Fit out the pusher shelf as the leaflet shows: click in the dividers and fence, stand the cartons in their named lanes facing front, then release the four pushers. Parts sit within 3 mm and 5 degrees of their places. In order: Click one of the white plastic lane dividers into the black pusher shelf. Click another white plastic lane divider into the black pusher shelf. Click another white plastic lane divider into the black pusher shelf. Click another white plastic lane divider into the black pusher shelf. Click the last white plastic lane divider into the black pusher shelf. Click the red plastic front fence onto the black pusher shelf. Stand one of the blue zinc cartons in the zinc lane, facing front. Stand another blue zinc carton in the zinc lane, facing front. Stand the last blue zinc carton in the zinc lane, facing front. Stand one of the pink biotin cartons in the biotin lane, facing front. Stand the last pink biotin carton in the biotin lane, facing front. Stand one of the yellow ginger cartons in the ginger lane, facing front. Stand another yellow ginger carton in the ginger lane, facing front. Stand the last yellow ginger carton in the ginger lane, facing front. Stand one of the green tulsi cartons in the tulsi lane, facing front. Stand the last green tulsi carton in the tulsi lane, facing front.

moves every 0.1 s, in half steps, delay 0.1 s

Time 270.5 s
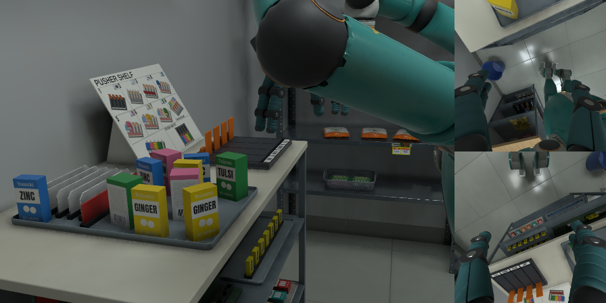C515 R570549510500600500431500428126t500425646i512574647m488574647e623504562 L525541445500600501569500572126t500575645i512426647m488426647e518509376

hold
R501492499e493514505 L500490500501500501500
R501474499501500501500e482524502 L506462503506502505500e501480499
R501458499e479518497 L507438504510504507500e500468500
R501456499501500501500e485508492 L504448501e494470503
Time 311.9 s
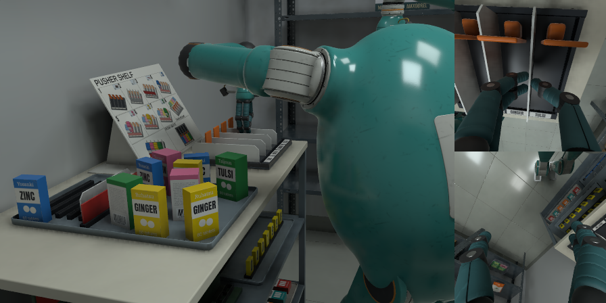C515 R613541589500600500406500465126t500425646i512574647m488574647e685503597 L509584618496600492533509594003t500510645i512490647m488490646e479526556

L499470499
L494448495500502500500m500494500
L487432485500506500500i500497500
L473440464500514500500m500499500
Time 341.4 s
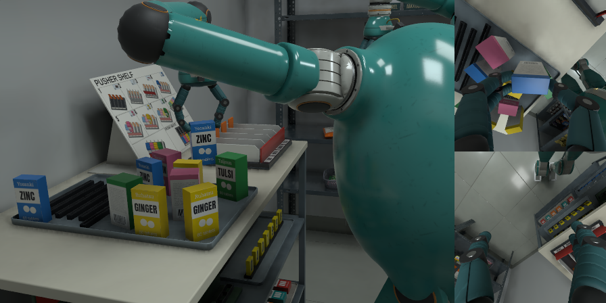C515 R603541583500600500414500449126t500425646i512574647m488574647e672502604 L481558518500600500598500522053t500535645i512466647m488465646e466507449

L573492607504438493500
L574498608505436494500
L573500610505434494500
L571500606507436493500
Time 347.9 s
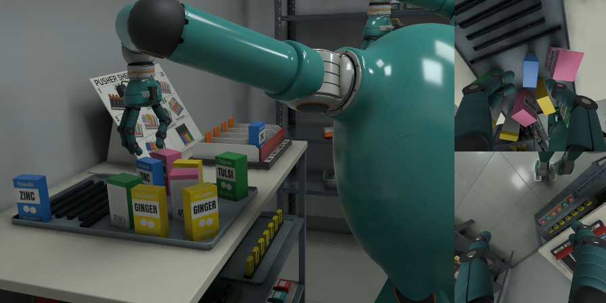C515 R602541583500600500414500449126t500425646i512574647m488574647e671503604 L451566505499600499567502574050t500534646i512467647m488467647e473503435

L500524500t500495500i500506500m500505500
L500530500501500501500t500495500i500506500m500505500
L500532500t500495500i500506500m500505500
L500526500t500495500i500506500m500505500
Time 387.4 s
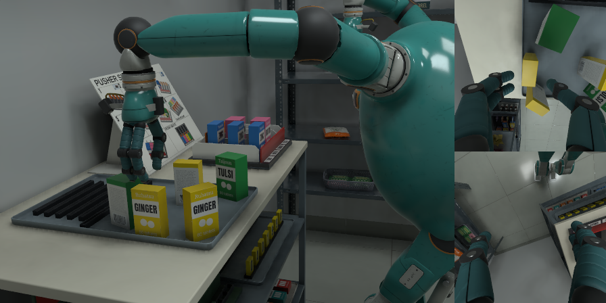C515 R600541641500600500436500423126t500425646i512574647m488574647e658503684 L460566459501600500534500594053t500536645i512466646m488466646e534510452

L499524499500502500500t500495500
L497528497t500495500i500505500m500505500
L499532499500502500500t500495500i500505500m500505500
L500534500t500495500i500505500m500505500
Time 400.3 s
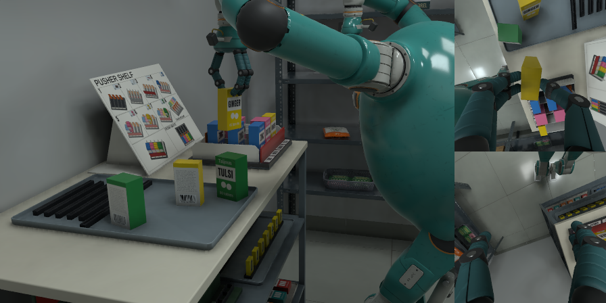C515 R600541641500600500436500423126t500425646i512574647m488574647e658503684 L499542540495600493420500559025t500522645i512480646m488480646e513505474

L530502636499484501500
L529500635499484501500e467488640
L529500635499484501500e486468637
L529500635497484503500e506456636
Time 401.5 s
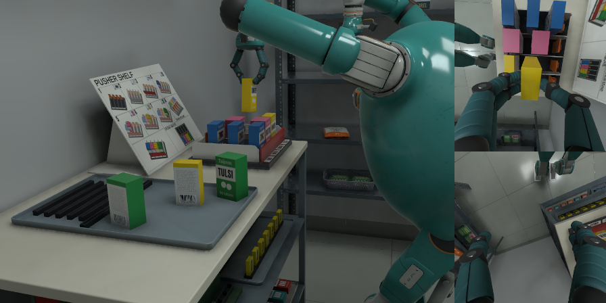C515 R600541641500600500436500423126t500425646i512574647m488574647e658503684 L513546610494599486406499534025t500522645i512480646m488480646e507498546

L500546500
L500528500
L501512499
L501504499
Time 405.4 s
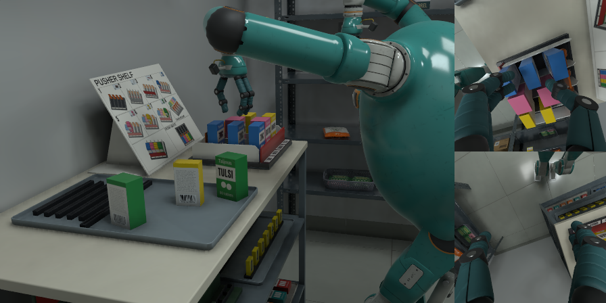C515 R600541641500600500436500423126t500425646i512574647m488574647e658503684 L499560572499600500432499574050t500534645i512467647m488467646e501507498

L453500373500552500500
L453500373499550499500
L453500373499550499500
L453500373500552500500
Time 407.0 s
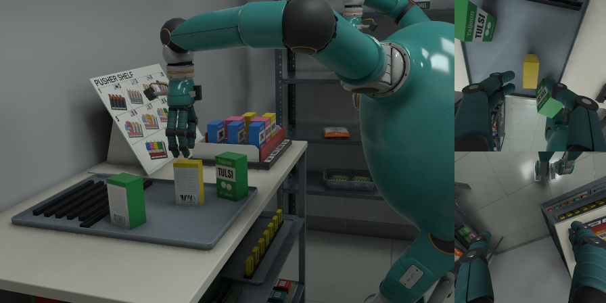C515 R600541641500600500436500423126t500425646i512574647m488574647e658503684 L474567499500600500524500597050t500534645i512467647m488467646e532505454

L503530500t500495500
L503536500t500495500i500505500m500505500
L500532500500500503500t500495500i500505500m500505500
L500524500t500495500i500505500m500505500
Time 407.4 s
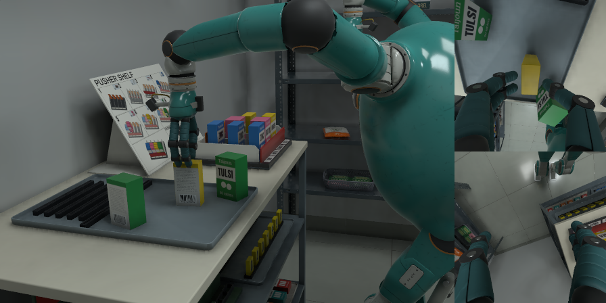C515 R600541641500600500436500423126t500425646i512574647m488574647e658503684 L474573499500600499524501597038t500528645i512473647m488473646e532505455

L500512500t500496500i500505500m500505500
L500506500t500496500i500505500m500505500
Lt500496500i500505500m500505500
L500496500t500501500i500505500m500505500
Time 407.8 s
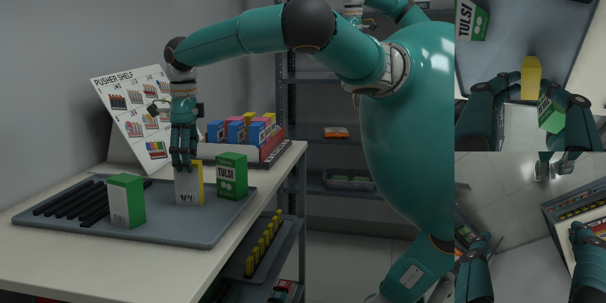C515 R600541641500600500436500423126t500425646i512574647m488574647e658503684 L474576499499600499524501597028t500523645i512478647m488478647e532505454

L500484500t500498500i500501500m500501500
L500468500t500493498i500504499m500503499
L500438503t500488496i500506498m500505498e501504496
L502408510501504499500t500488496i500507497m500507497
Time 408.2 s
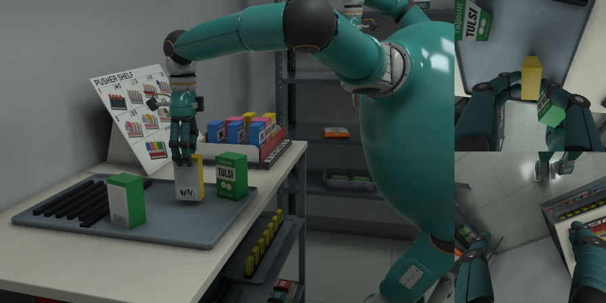C515 R600541641500600500436500423126t500425646i512574647m488574647e658503684 L474572499499600500524501597027t500524646i512479647m488479647e533505454

L506390529500512497500t500489496i500509497m500509497
L511390553498522496500
L517410586498534496500
L524436611498544496500
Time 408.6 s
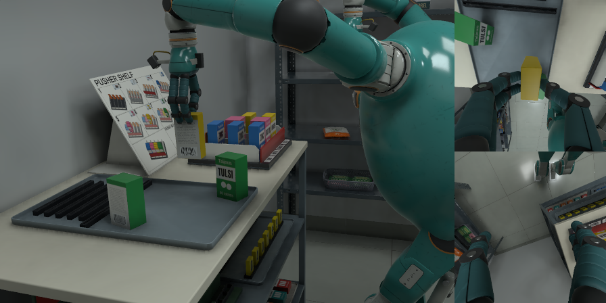C515 R600541641500600500436500423126t500425646i512574647m488574647e658503684 L476551505500600500532500595025t500522645i512479647m488479646e529505456

L528466626497552497500
L530488633497556497500
L532498634497556494500
L530500633497554494500e440496602
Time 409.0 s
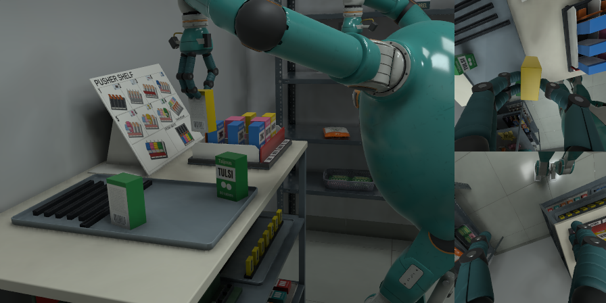C515 R600541641500600500436500423126t500425646i512574647m488574647e658503684 L482541535502600497569501573025t500522645i512479647m488479646e515505471

L530502636497556497500
L530500633497554497500
L532500634497556497500
L530502633497556497500e479486630
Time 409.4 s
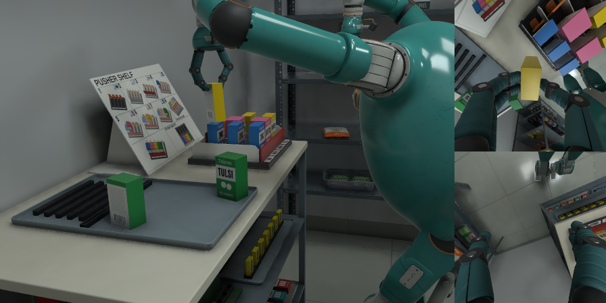C515 R600541641500600501436500423126t500425646i512574647m488574647e658503684 L488541564503600493592500539025t500522645i512480647m488479646e502504496

L530502633497556500500e499468626
L532500632497554500500e513466625
L532502632497554500500e523474629
L528502623497552500500e531482626
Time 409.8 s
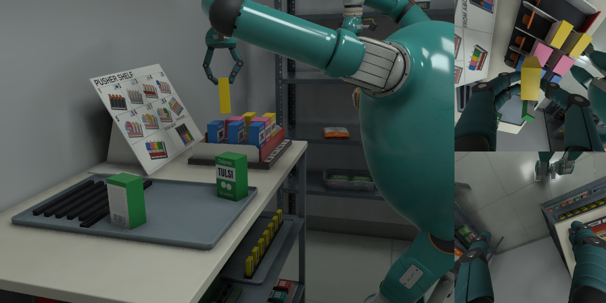C515 R600541641500600500436500423126t500425646i512574647m488574647e658503684 L494541590500599489600500503025t500522645i512480647m488479646e501500525

L523502602499542501500
L518506578500532503500
L511522545500520503500
L504540520501510501500
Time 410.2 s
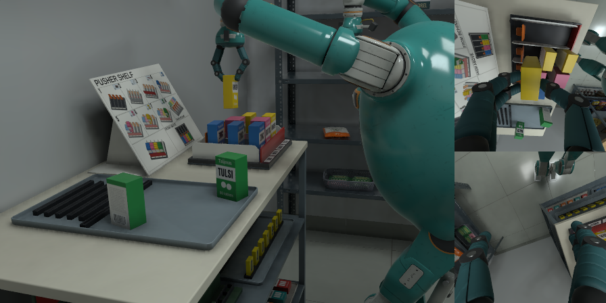C515 R600541642500600500436500423126t500425646i512574647m488574647e658503684 L499542612496599487596500471025t500522645i512480647m488479646e508498548

L500554506
L500558500500500500500
L499546499
L500528500
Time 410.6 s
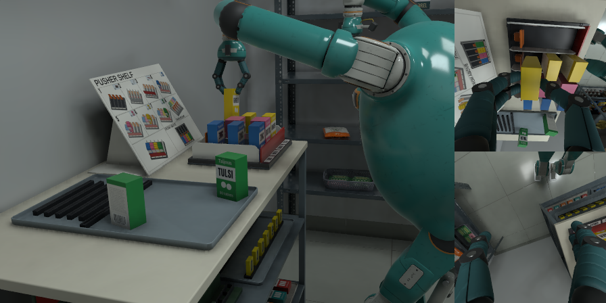C515 R600541641500600500436500423126t500425646i512574647m488574647e658503684 L499554615495599487594501467025t500522645i512480647m488479646e506503550

L500512500
hold
hold
hold
L500504497501500501500
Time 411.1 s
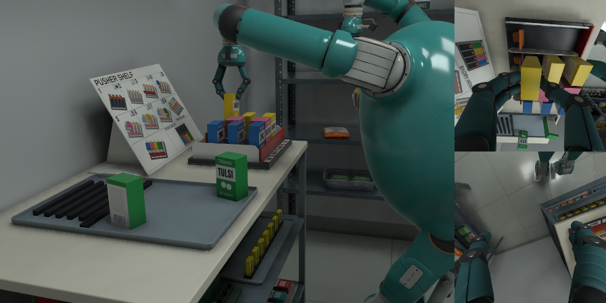C515 R600541641500600500436500423126t500425646i512574647m488574647e658503684 L499556615495599487594501467025t500522645i512480647m488479646e506505549

L498510493
L500514492501500501500
L498516496501500501500
L503514506
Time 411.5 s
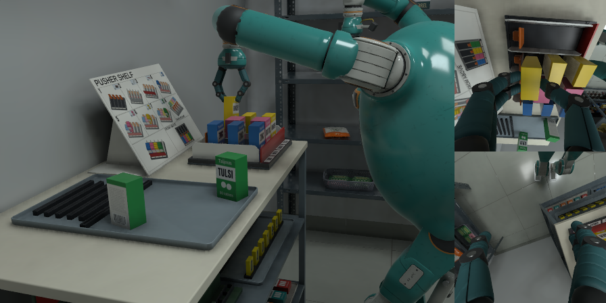C515 R600541641500600500436500423126t500425646i512574647m488574647e658503684 L499559614493599488594502467025t500522645i512480647m488479646e505505548

L503512511503500500500
L500524500508500497500
L494538483515500495500
L492546476517500494500
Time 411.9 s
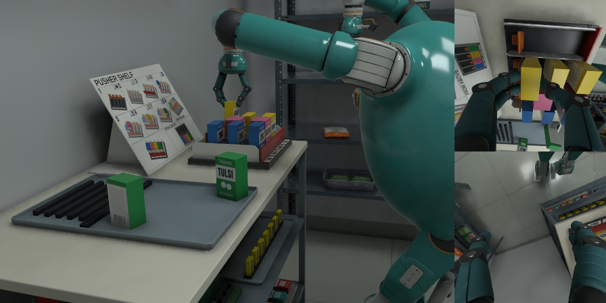C515 R600541642500600500436500423126t500425646i512574647m488574647e658503684 L499563615494600492594503467025t500522645i512480647m488479646e504508546

L495544482517500494500
L498532493
L499516499
L500508500
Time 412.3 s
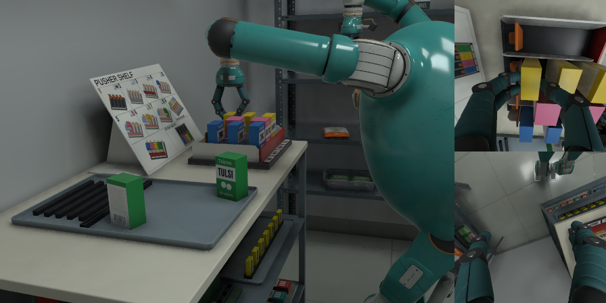C515 R600541641500600500436500423126t500425646i512574647m488574647e658503684 L498571612497600502594503467025t500522645i512480647m488479646e499512537

L500504500
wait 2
L500506500t500493498i500507498m500507498
Lt500497499i500502499m500502499
Lt500501500i500499500m500499500
L500502500t500502500i500498500m500498500
L500498500t500503500i500497500m500497500
L500492500t500504500i500496500m500496500
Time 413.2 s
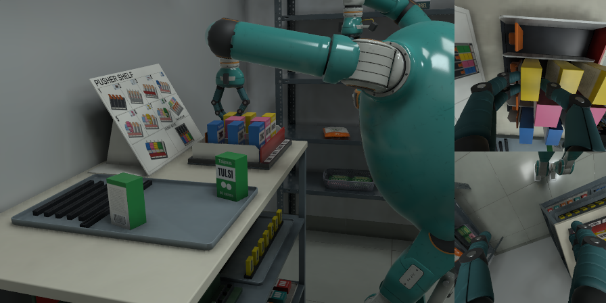C515 R600541641500600500436500423126t500425646i512574647m488574647e658503684 L498572612497600502594503467028t500523645i512478646m488478646e499513537

L500478500t500513500i500487500m500488500
L500468500t500516500i500483500m500483500
L500464497e505476494
L495470490500498500500t500508500
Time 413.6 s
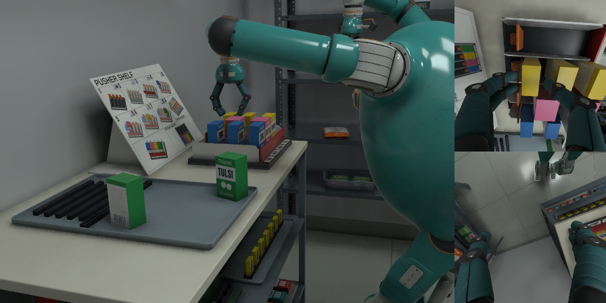C515 R600541641500600500436500423126t500425646i512574647m488574647e658503684 L498568612497600502594503467049t500534645i512468647m488468646e500511537

L487482469500492500500
L478494444500484500500
L463498412501476499500
L454500387500470497500
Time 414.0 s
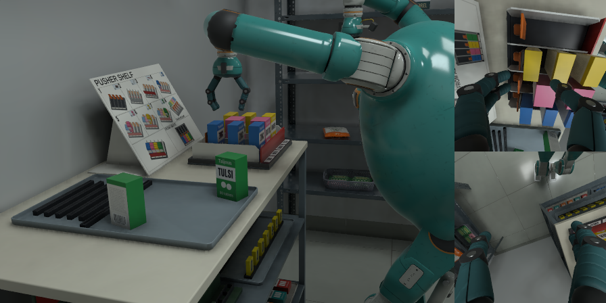C515 R600541642500600500436500423126t500425646i512574647m488574647e658503684 L496563607497600502596503471064t500541645i512460646m488460646e499508530

L447500374499468499500
L446500369499466499500e511496381
L447500368499464499500e522494384
L447502368499464499500e529496394
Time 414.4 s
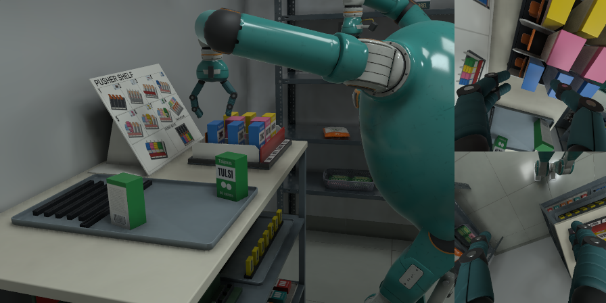C515 R600541641500600500436500423126t500425646i512574647m488574647e658503684 L485563579498600502600502496065t500542645i512460646m488460646e499508505

L446500369497464500500e535498399
L446500369497466500500e538500410
L446498369500466500500
L447502371499466499500
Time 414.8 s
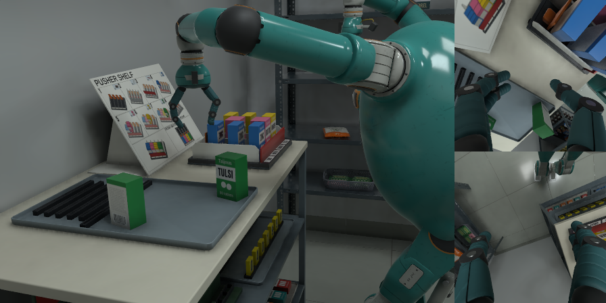C515 R600541641500600500436500423126t500425646i512574647m488574647e658503684 L473563550498600501597502523065t500542645i512460646m488460646e507507483

L447500368499464499500
L446498369499464501500
L447500371499466501500
L447500371499466499500
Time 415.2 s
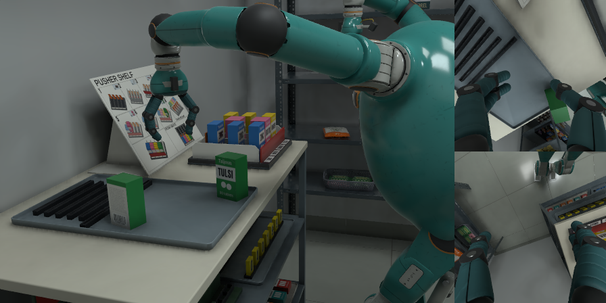C515 R600541641500600500436500423126t500425646i512574647m488574647e658503684 L462563521499600501588501548065t500542645i512460646m488460646e516507469

L447500368499464499500
L449500372499466501500
L452502380499468501500
L460506401499472501500
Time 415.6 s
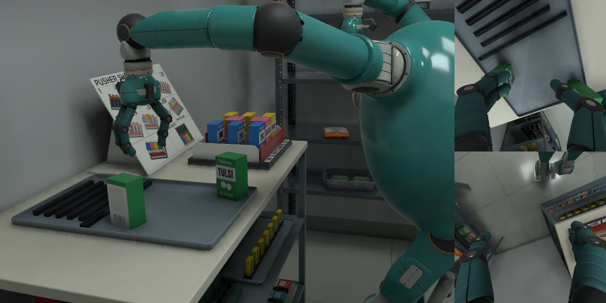C515 R600541641500600500436500423126t500425646i512574647m488574647e658503684 L452563492499600500572500569065t500542645i512460646m488460646e520507464

L471514431497480500500
L481518458497490500500
L491512481499496501500
hold
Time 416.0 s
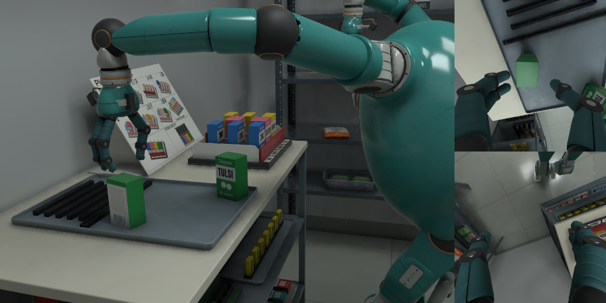C515 R600541641500600500436500423126t500425646i512574647m488574647e658503684 L445566476500600500560500580065t500542645i512460646m488460646e519509465

hold
hold
hold
L500500500
hold
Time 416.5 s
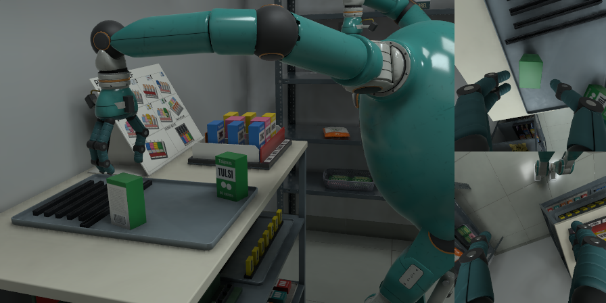C515 R600541641500600500436500423126t500425646i512574647m488574647e658503684 L445566475499600499560501580065t500542645i512460646m488460646e519509465

L501502501
hold
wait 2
L499510499501498499500t500495500i500505500m500505500
L500520497501496499500
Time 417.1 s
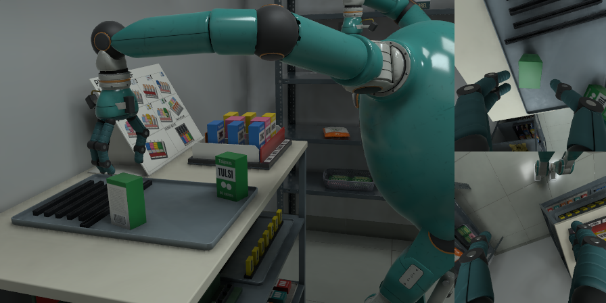C515 R600541641500600500436500423126t500425646i512574647m488574647e658503684 L445567475499600499560501580065t500542645i512460646m488460646e519509465

L499532499i500505500
L500536500t500495500i500505500m500505500
L500532500t500495500i500505500m500505500
L500520500i500505500
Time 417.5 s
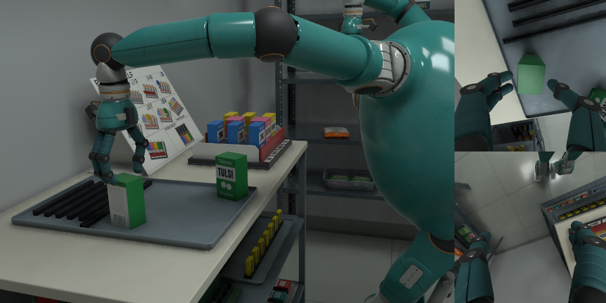C515 R600541641500600500436500423126t500425646i512574647m488574647e658503684 L445573475500600500559500581055t500537645i512465646m488464646e518509465

L500510500t500496500i500505500m500505500
L500504500t500496500i500505500m500504500
Lt500496500i500505500m500505500
L500496500t500496500i500505500m500504500
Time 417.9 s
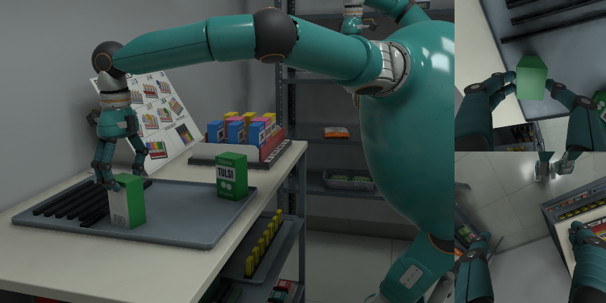C515 R600541641500600500436500423126t500425646i512574647m488574647e658503684 L445575475500600500559500581044t500532645i512470647m488470646e518510465

L500484500t500500501i500501500m500499500
L500466500t500496499i500503499m500502499
L502434504t500491498i500506499m500505499
L505404510499502499500t500488497i500508498m500508499
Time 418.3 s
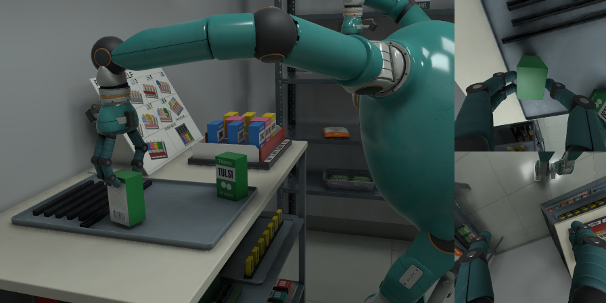C515 R600541641500600500436500423126t500425646i512574647m488574647e658503684 L445573475500600500559500581043t500532646i512472647m488471646e518509465

L515380528499506499500i500508498m500508499
L529374551499512499500t500489497i500510498m500509498
L549390580500520497500
L563416603498526496500
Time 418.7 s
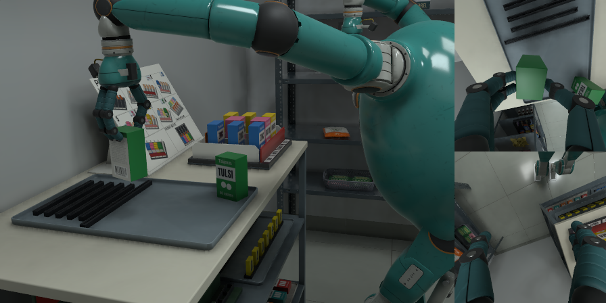C515 R600541641500600500436500423126t500425646i512574647m488574647e658503684 L449548481500600500562500578040t500529645i512472647m488472646e519507465

L569448617497530497500
L571476621497530497500
L574492624498532496500
L572500623498532496500
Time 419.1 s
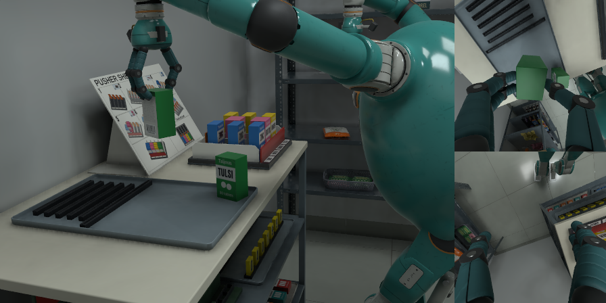C515 R600541641500600500436500423126t500425646i512574647m488574647e658503684 L463536504501600497577501564040t500529645i512473647m488472646e518505467

L575502623498532496500e472494540
L575502625498532496500
L575500625498530496500
L575502623498530496500
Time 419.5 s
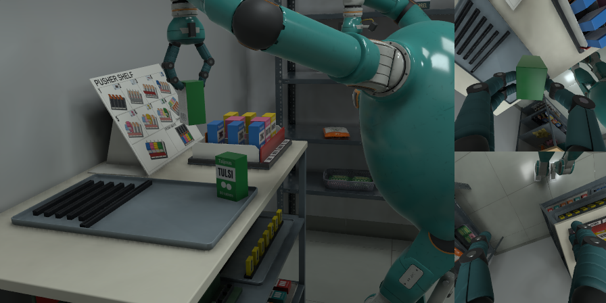C515 R600541641500600500436500423126t500425646i512574647m488574647e658503684 L478535531501600495590501544040t500529645i512473647m488472646e512504475

L574500621498530496500
L575502623497532497500e463492597
L575502620499530499500e476476603
L576500621499530499500e489462607
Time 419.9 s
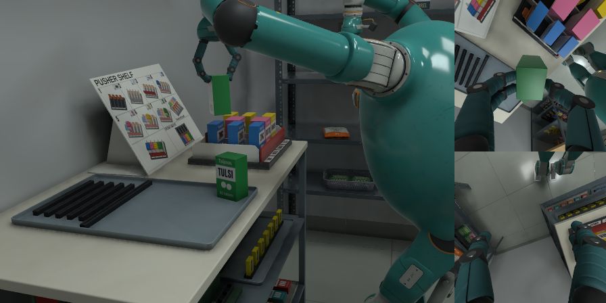C515 R600541641500600500436500423126t500425646i512574647m488574647e658503684 L493535557501600492598501522040t500529645i512473647m488472646e504503494

L573500618499530499500e497464616
L572500620499532499500e508462619
L571502618497530500500e518466622
L573500618497530500500e526478626
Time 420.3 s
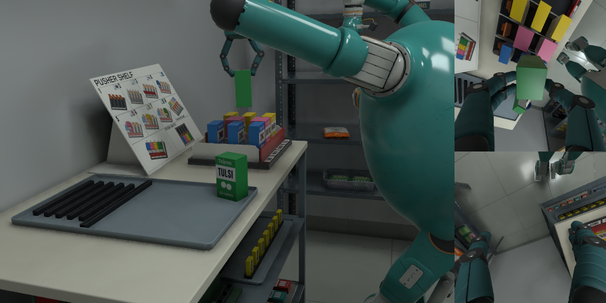C515 R600540641500600500436500423126t500425646i512574647m488574647e658503684 L507535581500599490600500502040t500529645i512473647m488472646e503495519

L573500618499530499500e537482626
L570504613497528500500e551478617
L560510595499524501500e548488598
L546522574501520501500e535506575
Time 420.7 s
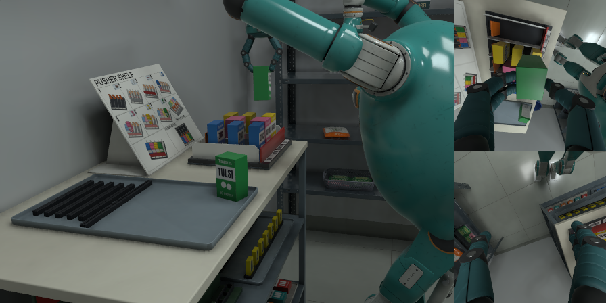C515 R600541641500600500436500423126t500425646i512574647m488574647e658503684 L525535610497599487597500477040t500529645i512473647m488472646e511490546

L526546546500512500500e515520543
L512564519500506500500
L505572507
L500568500
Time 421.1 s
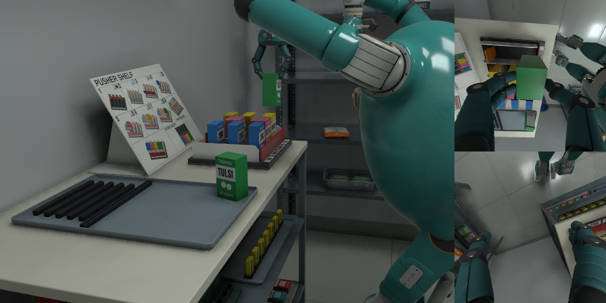C515 R600541641500600500436500423126t500425646i512574647m488574647e658503684 L531545621495599486594500467040t500529645i512473647m488472646e515493558

L500550497
L499530499
L500514500
hold
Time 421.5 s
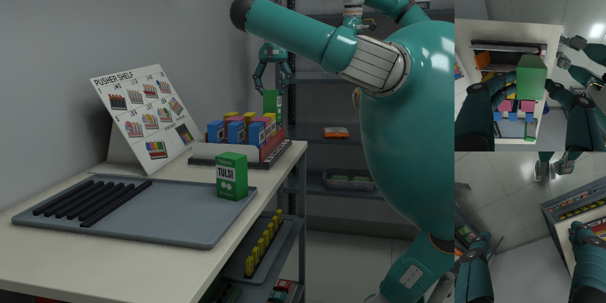C515 R600541641500600500436500423126t500425646i512574647m488574647e658503684 L531556621495599487594500467040t500529645i512473647m488472646e513499558

hold
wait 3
L499496501
hold
L500498500
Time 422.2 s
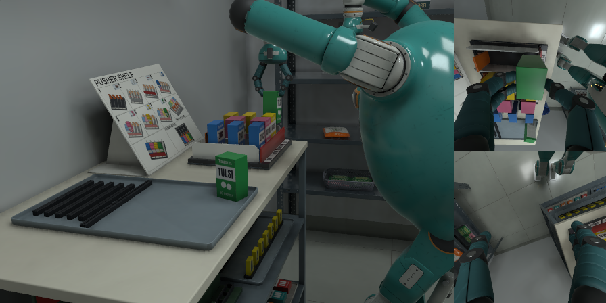C515 R600541641500600500436500423126t500425646i512574647m488574647e658503684 L531556621495599487594500467040t500529645i512473647m488472646e513499558

hold
hold
L500506497
L498510496499498501500
L497514494
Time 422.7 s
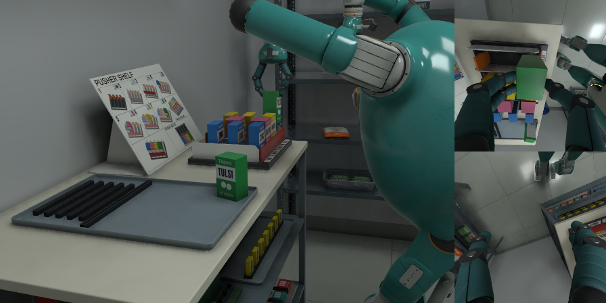C515 R600541641500600500436500423126t500425646i512574647m488574647e658503684 L531556621495599487594500467040t500529645i512473647m488472646e513499558

L500514497
L503512506
L503512511
L499524499508500497500
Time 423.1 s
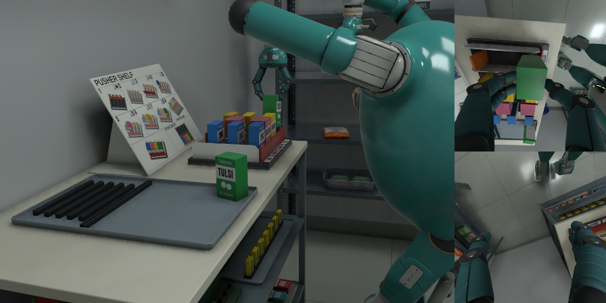C515 R600541641500600500436500423126t500425646i512574647m488574647e658503684 L531559621494599486595501468040t500529645i512473647m488472646e512500559

L494538483515500495500
L493544478517500494500
L496544483517500494500
L498532493e485512475
